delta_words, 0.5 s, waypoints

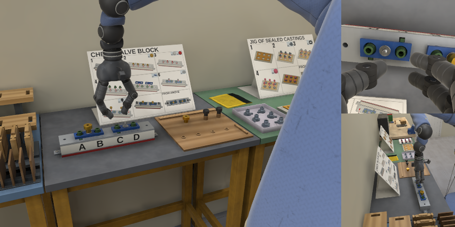R -183 401 964, 0 100 1, -91 0 -42, 30, tips 0 -27 176, 15 26 178, -15 26 178. Camera 520, 0 39 92, 100 0 0

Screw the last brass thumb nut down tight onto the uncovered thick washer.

R right 83 away 50 ccw 39 tipright 1 open 1t500500500i500499500m500500500
